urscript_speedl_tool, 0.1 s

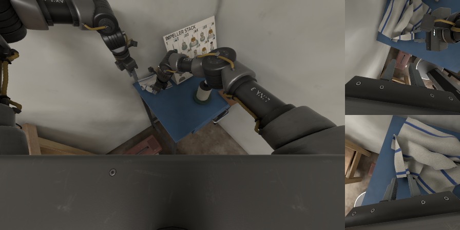R -110 614 513, -38 91 16, 38 -1 93, 29. L -213 459 483, 7 100 5, 72 -2 -70, 36. Base. Head 0 62. Camera 1441, 0 88 47, 100 0 0

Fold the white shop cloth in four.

speedl(in_tool([0.000, 0.000, 0.000, 0.00, 0.00, 0.00]), a=5) # right
rq_move(205) # right
speedl(in_tool([0.000, 0.000, 0.000, 0.00, 0.00, 0.00]), a=5) # left
rq_move(173) # left
set_base([0.000, 0.000, 0.00])
set_head([0.00, 0.00])
